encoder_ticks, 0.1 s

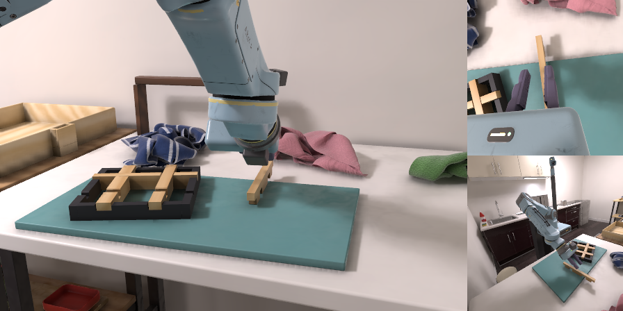R joints 71 60 52 100 -146 1 -94, 626 -318 72, 78 9 -62, 11 -99 1, 25. Torso joints 500. Camera -95 -532 294, 90 33 -29, 34 -94 -3
2858,2730,2634,3183,392,2056,978,25,500

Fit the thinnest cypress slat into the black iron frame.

2863,2760,2643,3182,375,2077,960,25,500
